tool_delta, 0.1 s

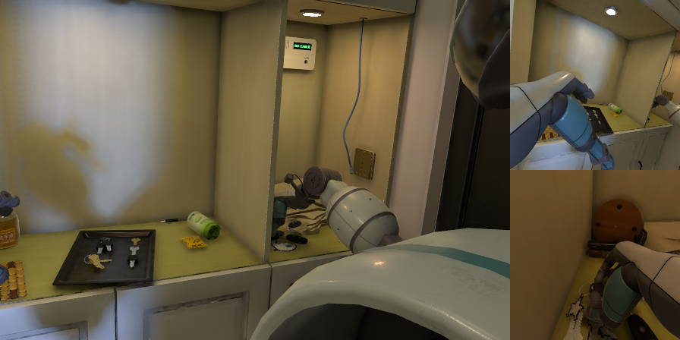R 48 468 1212, -45 88 -15, -35 -2 94, 9, tips 25 36 133, 26 77 136, 9 56 79. L -363 258 595, 63 55 54, 35 42 -84, 119, tips 21 14 152, 30 -130 154, 6 -130 154. Camera 1516, 1 22 97, 100 -6 0

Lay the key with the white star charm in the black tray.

R512500477500500500496t500502499i500498499m500499504 L500500500500500500500
